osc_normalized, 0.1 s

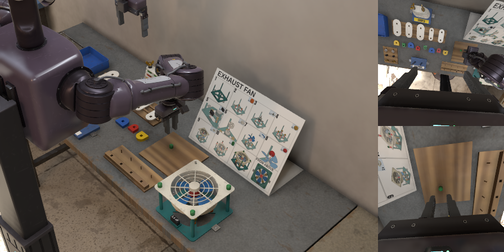R 504 -60 110, 0 0 -100, -100 8 0, 26. L 511 117 467, 0 0 -100, 0 -100 0, 110. Base. Camera -576 -1173 1452, 55 52 -65, 68 -73 -1

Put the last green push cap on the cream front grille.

[0.001, 0.013, -0.098, 0.000, 0.000, 0.000, 0.53, 0.000, 0.000, 0.000, 0.000, 0.000, 0.000, -1.00, 0.000, 0.000, 0.000]
